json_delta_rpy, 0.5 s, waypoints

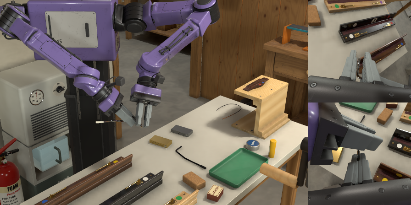R 490 264 146, 7 70 -71, 100 -10 0, 3. L 522 302 158, 71 -8 -70, 20 -93 31, 17. Camera 1767 398 857, -89 -4 -45, -4 100 -1

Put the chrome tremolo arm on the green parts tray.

{"right": {"position": {"x": -0.1, "y": -0.1, "z": 0.1}, "grip": 0.00}, "left": {"position": {"x": 0.4, "y": -0.2, "z": -1.1}, "grip": 0.15}}
